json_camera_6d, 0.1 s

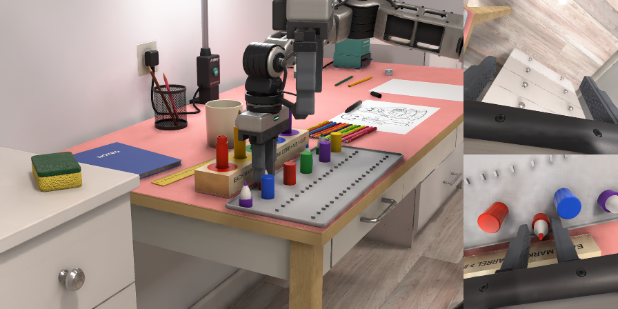R 60 34 1312, 1 95 30, -51 27 -82, 29. L 96 -76 872, 1 95 30, -19 30 -94, 110. Base. Camera 1212, -1 -95 -30
{"right": {"position": [0.060, 0.034, 1.312], "rotation": [0.863, 0.140, -0.486, -0.506, 0.266, -0.821], "gripper": 0.029}, "left": {"position": [0.096, -0.076, 0.872], "rotation": [0.982, 0.044, -0.183, -0.188, 0.297, -0.936], "gripper": 0.110}, "base": [0.000, 0.000, 0.000]}

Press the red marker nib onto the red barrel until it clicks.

{"right": {"position": [0.060, 0.037, 1.313], "rotation": [0.863, 0.141, -0.485, -0.505, 0.265, -0.821], "gripper": 0.029}, "left": {"position": [0.096, -0.076, 0.872], "rotation": [0.982, 0.044, -0.183, -0.188, 0.296, -0.936], "gripper": 0.110}, "base": [0.000, 0.000, 0.000]}
